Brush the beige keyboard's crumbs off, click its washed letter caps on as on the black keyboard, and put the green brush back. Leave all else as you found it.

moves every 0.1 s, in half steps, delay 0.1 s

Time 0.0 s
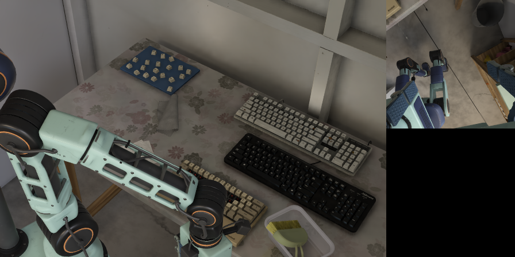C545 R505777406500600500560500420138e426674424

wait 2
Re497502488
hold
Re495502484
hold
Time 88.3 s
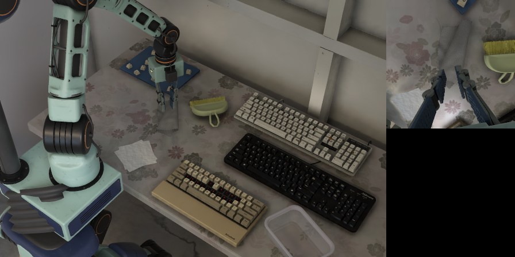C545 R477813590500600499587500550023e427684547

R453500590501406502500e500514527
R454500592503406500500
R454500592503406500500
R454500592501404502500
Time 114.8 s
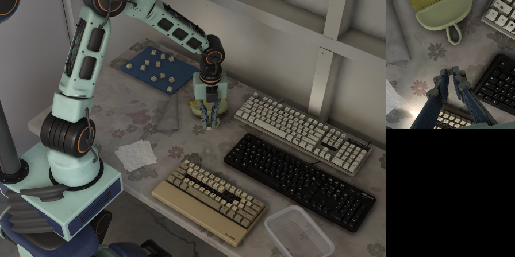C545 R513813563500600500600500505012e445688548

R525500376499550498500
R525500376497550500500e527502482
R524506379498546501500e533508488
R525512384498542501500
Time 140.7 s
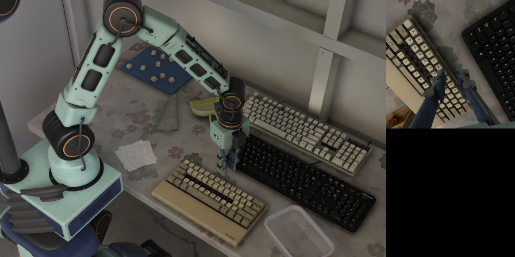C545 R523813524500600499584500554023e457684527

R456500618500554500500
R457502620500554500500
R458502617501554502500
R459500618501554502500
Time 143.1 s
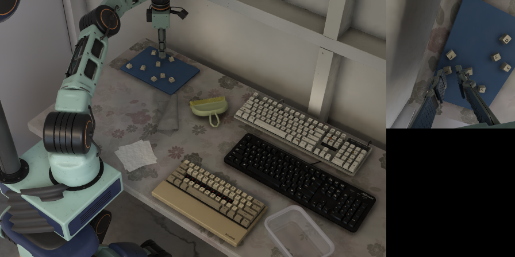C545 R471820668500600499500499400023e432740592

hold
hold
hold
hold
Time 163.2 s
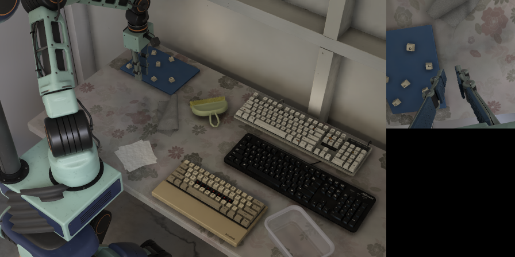C545 R454813631500600499447499415023e401705572

R457526592502528499500
R463530578503522500500
R475526554503514500500
R487518532503506500500
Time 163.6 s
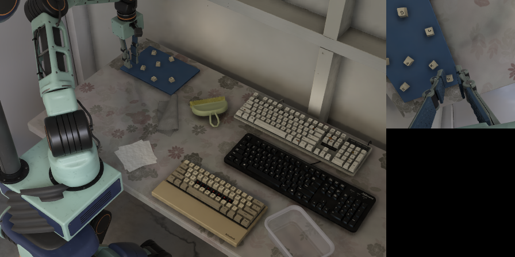C545 R443818652500600499430500429023e399720582

R495508516
hold
hold
hold
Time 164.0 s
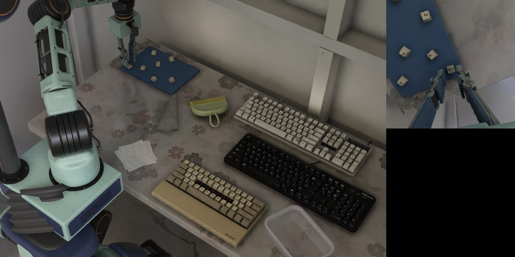C545 R441821656500600500428500431023e399723584

R502504499500502500500e496506501
R502506499e494508502
R502510499
R500510500
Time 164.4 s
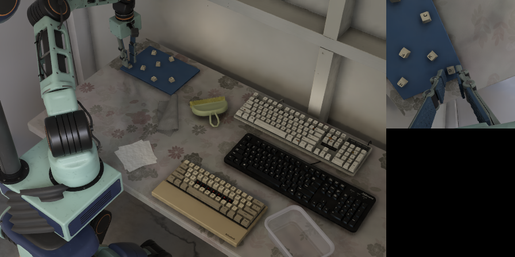C545 R442821656500600500427500431023e398724584

R500510500
R500508500
hold
hold
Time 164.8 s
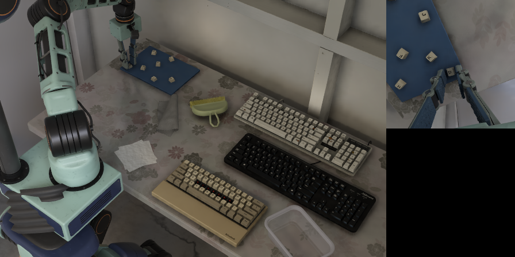C545 R442823656500600500427500431023e398725585

R500500500500500500477
hold
hold
hold
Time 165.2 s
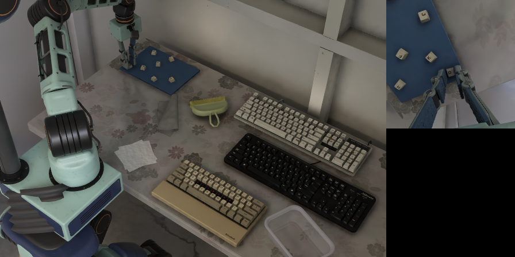C545 R442824656500600500427500431016e398725585

hold
hold
hold
hold
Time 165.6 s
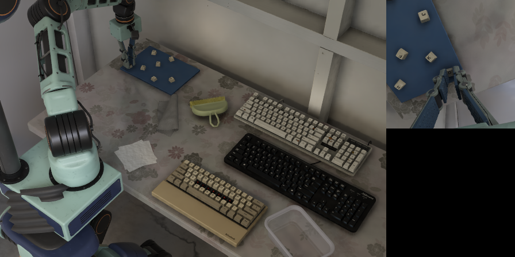C545 R442824656500600500427500431013e398725585

R500494500
R502490499
R502482496
R504474489500496500500
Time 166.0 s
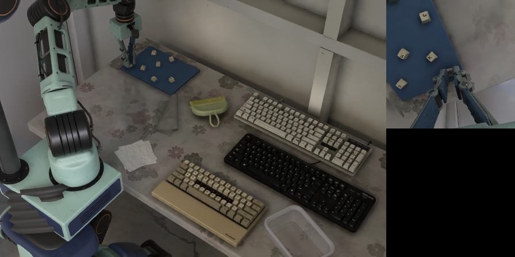C545 R442822656500600500427500431013e398724584

R513468470500488500500
R525468446500480500500
R537472420498470501500
R545478396498462501500
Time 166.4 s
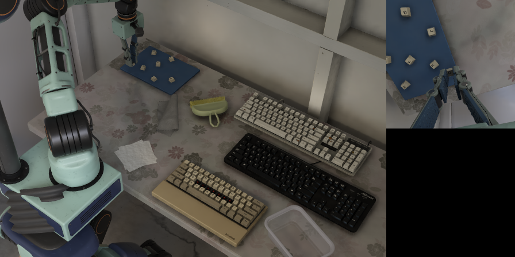C545 R446815647500600501436501423013e398717580

R548486387500458500500e513432450
R551494382499454498500
R552498383497454500500
R554500382497454500500
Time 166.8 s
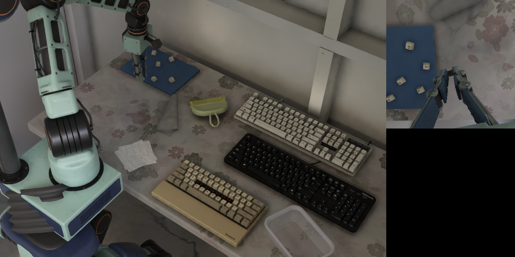C545 R457813622500600501464501407013e402701568

R554500379497454500500
R553500380497454500500
R556500381499454498500
R556498378499454498500e545464444
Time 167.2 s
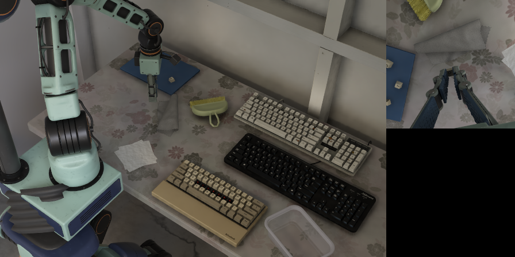C545 R468813595500600501499501400013e412689556

R554498382497456500500e542472449
R554500382497454500500e544476449
R556500381500454500500e544480449
R557500380500454500500e544484452
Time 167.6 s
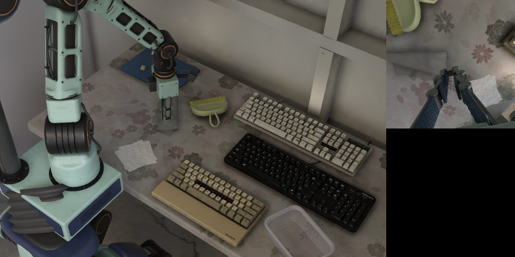C545 R480813568500600501533501406013e423681543

R554500382497456500500
R556502381496454498500
R554506382499458498500
R555510386499462498500
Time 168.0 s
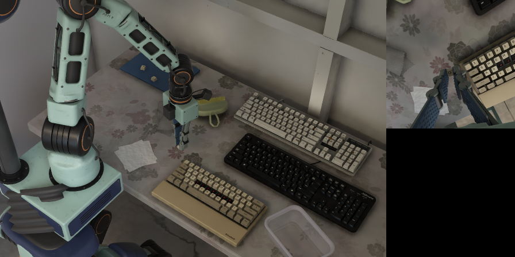C545 R491813542500600501563501422013e432678532

R549516396499468498500
R543520410497476500500
R532516439497486500500
R520512463499492498500
